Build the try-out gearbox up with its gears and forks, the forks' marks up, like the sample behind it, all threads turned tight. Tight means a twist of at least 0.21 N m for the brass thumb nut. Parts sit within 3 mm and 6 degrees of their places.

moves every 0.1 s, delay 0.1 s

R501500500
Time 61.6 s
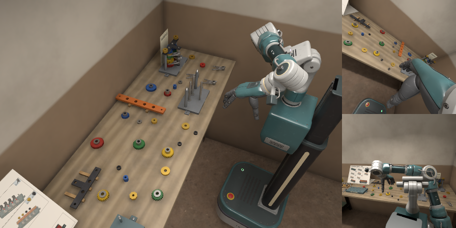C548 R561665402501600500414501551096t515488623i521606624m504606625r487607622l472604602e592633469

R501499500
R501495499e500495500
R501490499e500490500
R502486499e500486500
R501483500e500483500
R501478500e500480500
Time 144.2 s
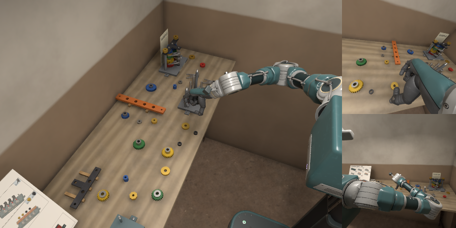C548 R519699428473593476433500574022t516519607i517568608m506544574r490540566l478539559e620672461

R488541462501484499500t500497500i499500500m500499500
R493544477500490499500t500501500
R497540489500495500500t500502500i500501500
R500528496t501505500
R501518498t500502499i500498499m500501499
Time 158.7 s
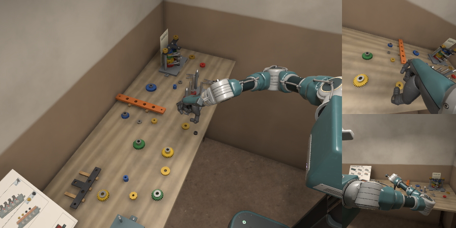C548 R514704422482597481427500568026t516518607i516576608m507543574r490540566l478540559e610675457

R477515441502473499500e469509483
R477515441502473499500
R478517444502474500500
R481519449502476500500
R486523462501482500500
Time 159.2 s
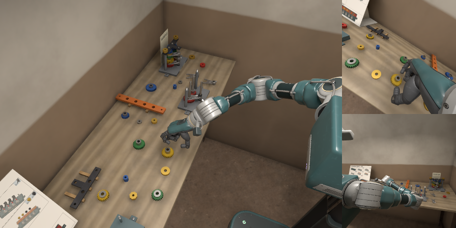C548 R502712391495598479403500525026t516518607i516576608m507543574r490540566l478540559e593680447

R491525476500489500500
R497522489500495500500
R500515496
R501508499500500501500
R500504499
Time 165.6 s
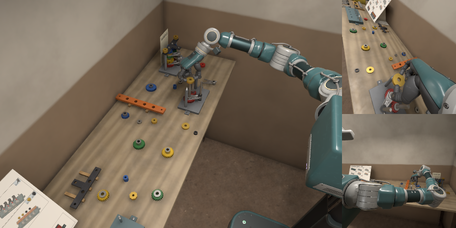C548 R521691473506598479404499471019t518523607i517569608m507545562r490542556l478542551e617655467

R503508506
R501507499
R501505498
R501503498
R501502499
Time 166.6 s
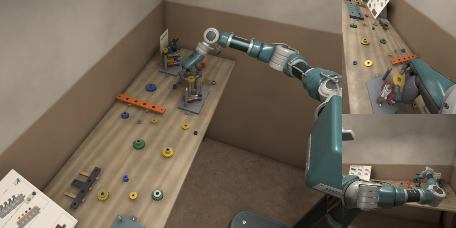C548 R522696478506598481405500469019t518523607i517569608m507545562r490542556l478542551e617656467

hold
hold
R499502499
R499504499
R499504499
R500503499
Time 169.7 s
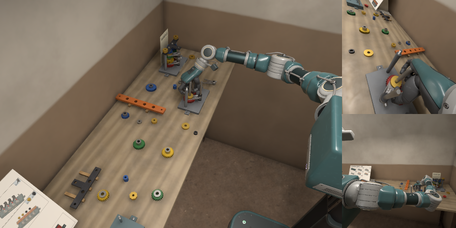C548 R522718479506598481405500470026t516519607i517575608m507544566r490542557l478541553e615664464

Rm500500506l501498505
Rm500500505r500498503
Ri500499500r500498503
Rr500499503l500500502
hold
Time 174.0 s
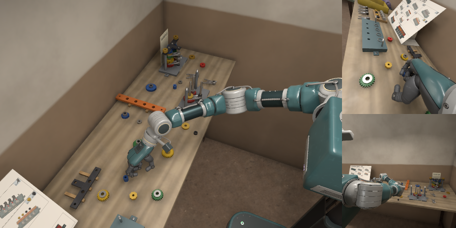C548 R469719366509598481411500455018t517524607i517570608m506544574r490540566l478539560e561674423

B540542502
B540543501
B536540500
B530532500
B520522501
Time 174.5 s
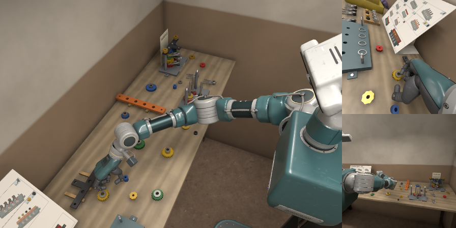C548 R441720353510598481411500454018t517524607i517570608m506544574r490540566l478539560e534674411

B509510501
hold
hold
hold
hold
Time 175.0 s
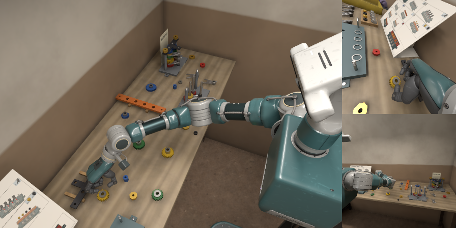C548 R438719351510598481411500454018t517524607i517570608m506544574r490540566l478539560e527674408

hold
hold
hold
hold
hold
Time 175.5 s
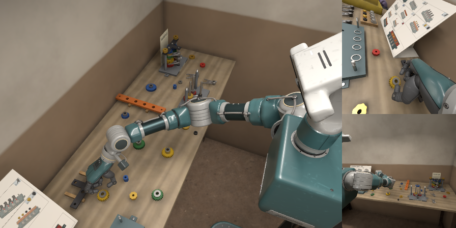C548 R437720351510598481411500454018t517524607i517570608m506544574r490540566l478539560e527674408

hold
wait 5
R498507498
R496515497
R495519497
R496518497
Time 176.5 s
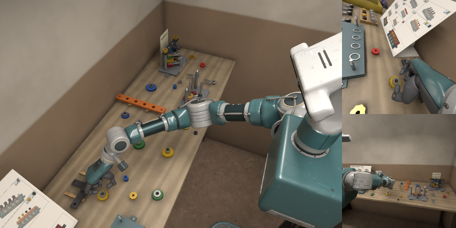C548 R436723350510598481411500454018t517524607i517570608m506544574r490540566l478539560e527675406

R498514498
R500509499
hold
hold
hold
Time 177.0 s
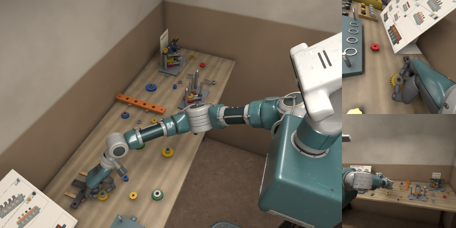C548 R434729350510598481411500454018t517524607i517570608m506544574r490540566l478539560e526677403

R501501498
R501504498501501500500
R500506499
R500505499
R501499499
Rt500499500
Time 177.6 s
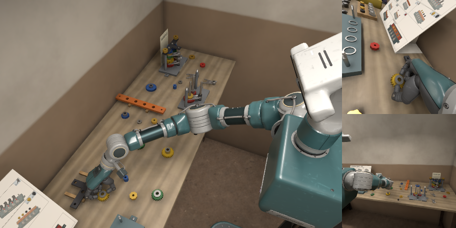C548 R434730350509598482411500455018t517524606i517570608m506544574r490540566l478539560e526677402

Rt500499500
hold
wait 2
Rt500502500i500498500
Rt500505500i500495500
hold
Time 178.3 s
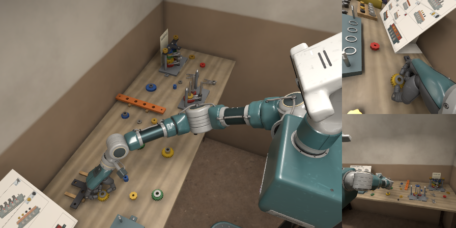C548 R434730350510598482411500455018t517524606i517570608m506544574r490540566l478539560e526677403

Ri500495500
Rt500497500i501495500
Rt500499499i500498499
Rt501504498i501495497m500500498r500500498l500500498
Rt501511496i501492495m500500497r500500497l501500497
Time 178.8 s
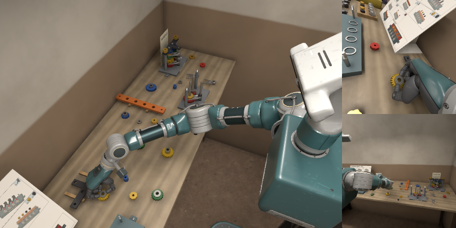C548 R434730350510598482411500455014t517525606i518564608m506544574r490540566l478539560e526677403

Rt501511496i502491495m500500497r500500497
Rt501512496i502489495m500500497r500500497l501501497
Rm500500497r500500497
Ri502488495m500500497r500500497l501500498
Rm500500497r500500497l500500498
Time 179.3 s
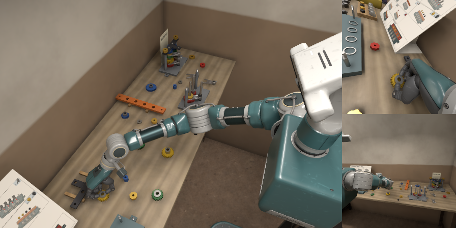C548 R434730350510598482411500455011t518528606i518564608m506544570r490540562l479540556e526677403

hold
Rm500500497r500501497l500500498
R501501499
Rm500500497l500501498
hold
Rt500511495m500501498r499501499
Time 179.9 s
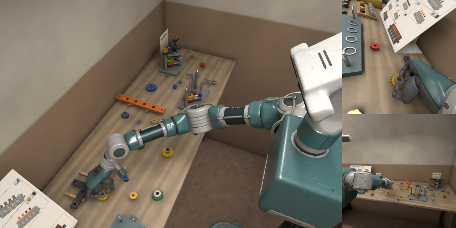C548 R434730350510598482411500455011t518528607i518564608m506544564r490541557l479540552e526677402

hold
hold
R503489502r500502499l500501499
R507478507
R517473523500500501500
R529478540
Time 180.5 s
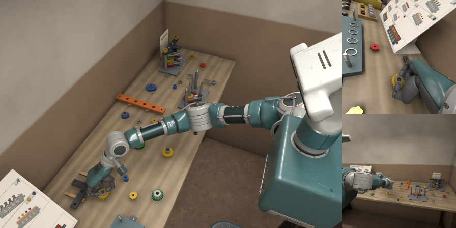C548 R435726351510598482411500455011t517528607i518564608m506545563r490543556l478542551e527676405

R535481551500501500500
R537482553
R537483553500501500500e539492542
R536483552e540489539
R537483552e541488534
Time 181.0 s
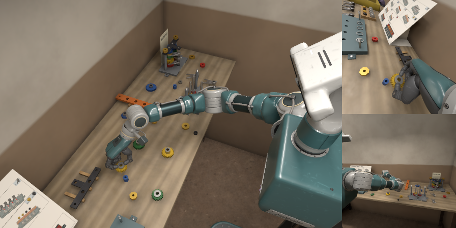C548 R452716376508598482410500456011t517528607i518564608m506545563r490543556l478542550e545674428

R537483553500501499500e542488530
R536482553e542486527
R536482553e542485524
R536483552500501500500e542484520
R536483552e541483517
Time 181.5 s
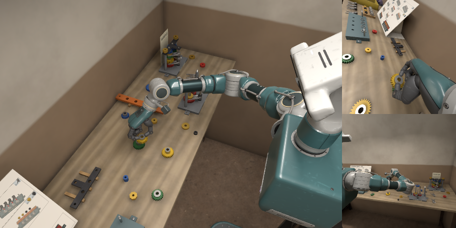C548 R471707404508598482410500457011t517528607i518564608m506545563r490543556l478542550e567667443

R537483552e539482514
R537483552500501499500e537481512
R536483552e534481509
R536483552e532483506
R536483552500501500500e528481505
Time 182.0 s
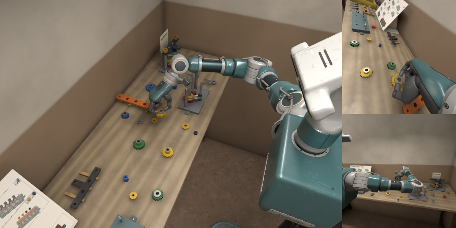C548 R490699433508598481409500459011t517528607i518564608m506545563r490543556l478542550e588658451

R536483552
R536483552
R536483551
R536482551500501499500
R536483552
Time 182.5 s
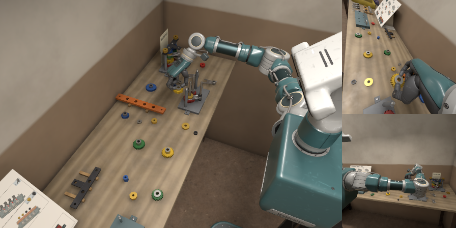C548 R508690461507598481408499460011t517528607i518564608m506545563r490543556l478542550e601649452

R536485551501501500500
R534490547501501500500
R526502536
R517514524
R508518511500500499500
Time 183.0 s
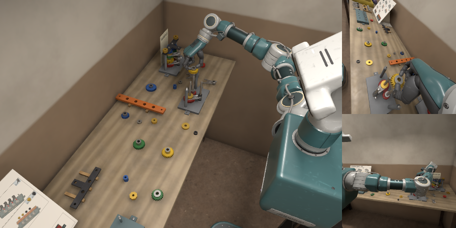C548 R526685486507598481408499462011t517528607i518564608m506545563r490543556l478542550e603646453

R504514502
R501509498
R500504497
R500503498
R500502498
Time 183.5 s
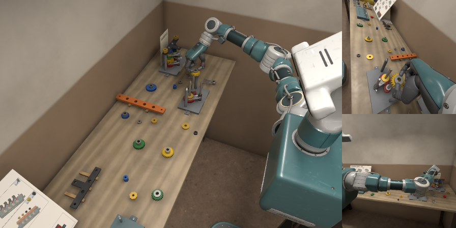C548 R528692490507598481408499462011t517528607i518564608m506545563r490543556l478542550e601648453

R501502498
R501501498
R501500498
hold
hold
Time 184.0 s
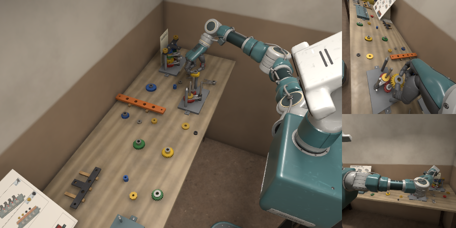C548 R528693490508598481408500462011t517528607i518564608m506545563r490543556l478542550e601648452

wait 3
R500498497
hold
R501498498
hold
hold
R500499498
R499499497499500499500
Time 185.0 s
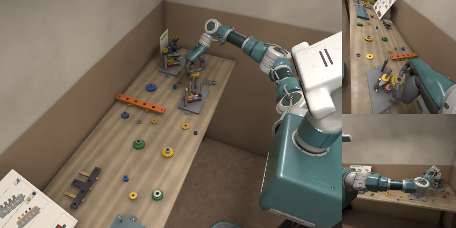C548 R527693489508598481408500462011t517528607i518564608m506545563r490543556l478542550e601648452

R498500497
R498500497499500499500
R499500498499500499500
R500501498
R501502498
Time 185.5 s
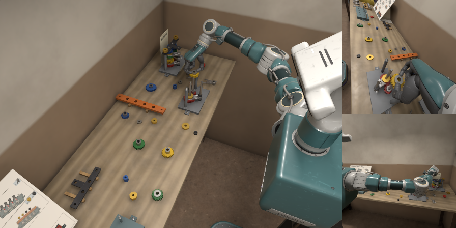C548 R526694489509597479408500462011t517528607i518564608m506545563r490543556l478542550e599649453

R501502498
R501501498
R500501498
R500502498
R501503498
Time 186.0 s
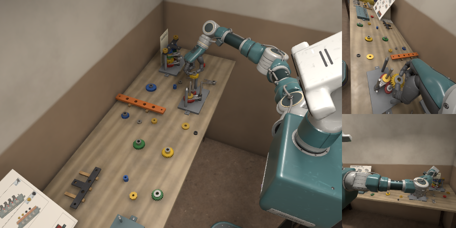C548 R526695489509597479408500462011t517528607i518564608m506545563r490543556l478542550e599650452

R501503498
hold
R501499498
hold
hold
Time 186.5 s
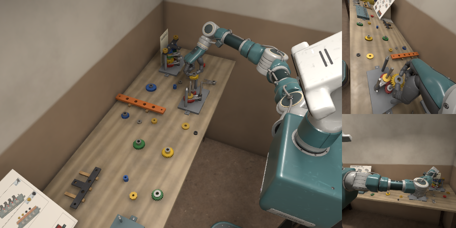C548 R526697489509597479408500462011t517528607i518564608m506545563r490543556l478542550e599650452

R501506498e497501500
R501515498e496503500
R500524498
R500529498
R501529498
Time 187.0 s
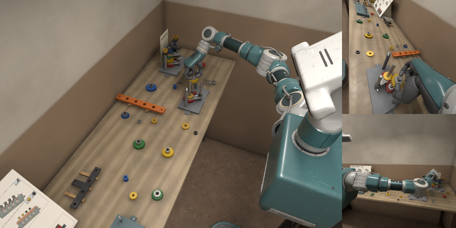C548 R526704489509597479408500462011t517528607i518564608m506545563r490543556l478542550e598651452

R501525498
R501518498
R501513498
R500509498
R500507498t501509496i502491496
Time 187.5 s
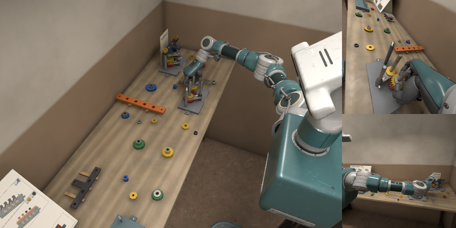C548 R526716489509597478408500462011t517528607i518564608m506545563r490543556l478542550e596656451

R501503498t500503499i500497499
Rt500499500i500501500
R501499498t500498500
Rt500497500i500502500
Rt499496500i499505500m500499502r500499502l500499501
